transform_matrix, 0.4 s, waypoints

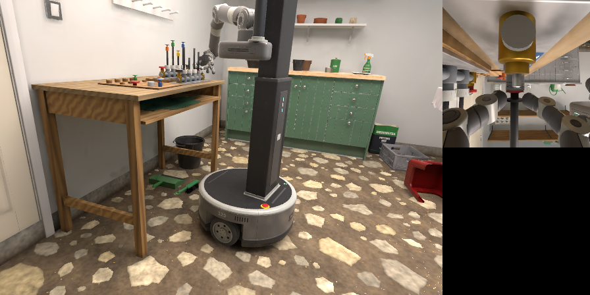R 530 -201 932, -21 90 -38, -98 -21 4, 20, tips 0 -25 176, 30 102 173, 0 18 178, -30 101 173. Base. Camera -606 1357 999, 48 -81 -32, -85 -52 5
matrix: 0.045 -0.976 -0.211 0.530 -0.383 -0.212 0.899 -0.201 -0.922 0.041 -0.384 0.932; gripper: 0.020; thumb: 0.000 -0.025 0.176; index: 0.030 0.102 0.173; middle: 0.000 0.018 0.178; ring: -0.030 0.101 0.173
base: 0.000 0.000 0.000

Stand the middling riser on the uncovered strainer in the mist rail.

matrix: 0.048 -0.977 -0.208 0.530 -0.392 -0.210 0.896 -0.201 -0.919 0.039 -0.393 0.923; gripper: 0.004; thumb: 0.000 -0.021 0.175; index: 0.030 0.103 0.173; middle: 0.000 0.012 0.176
